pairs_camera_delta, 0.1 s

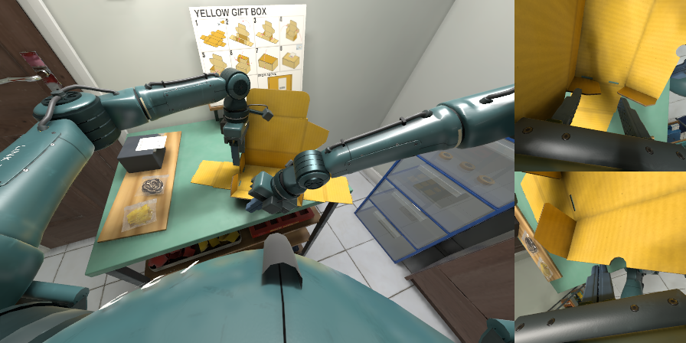R -16 98 471, -58 49 65, 80 49 34, 0. L -58 -52 547, -2 76 65, -16 64 -75, 60. Base. Head 6 47. Camera 1216, 0 -68 -73

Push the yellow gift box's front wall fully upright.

R: position x=+3 y=-20 z=+12 rotation rx=-0.1 ry=+0.0 rz=+0.0 grip=+5 | L: position x=-1 y=+9 z=+6 rotation rx=-2.0 ry=-0.3 rz=+0.5 | base forward=+0 left=+0 turn_left=+0.0
